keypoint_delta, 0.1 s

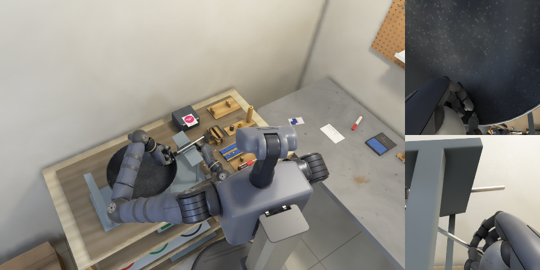R -35 1368 998, -82 30 48, 5 -81 59, 0, tips 18 40 105, 19 54 108, 7 45 63, -11 43 56, -22 42 51. L -125 1299 910, 69 49 53, 6 -77 63, 3, tips 18 -34 106, 18 -60 108, 6 -43 74, -10 -41 66, -22 -39 60. Base. Camera 1478, 1 78 62, 100 -2 0

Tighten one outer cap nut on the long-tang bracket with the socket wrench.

R500500500500500501500500501t505526480i509471469r501499500l500500500 L501500501500504497500497502t500496500i500505500m500500500r500500499l500500500
